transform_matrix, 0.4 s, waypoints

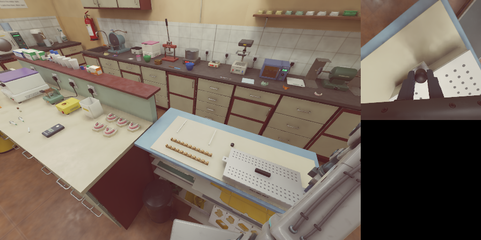R 392 -362 76, 0 0 -100, -67 74 0, 21. Base. Camera 7 165 724, 75 14 -64, 18 -98 0
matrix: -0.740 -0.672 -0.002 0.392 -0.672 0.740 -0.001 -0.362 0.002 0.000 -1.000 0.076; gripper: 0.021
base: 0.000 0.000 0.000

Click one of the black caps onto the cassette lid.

matrix: -0.740 -0.672 -0.002 0.392 -0.672 0.740 -0.001 -0.362 0.002 0.000 -1.000 0.066; gripper: 0.000
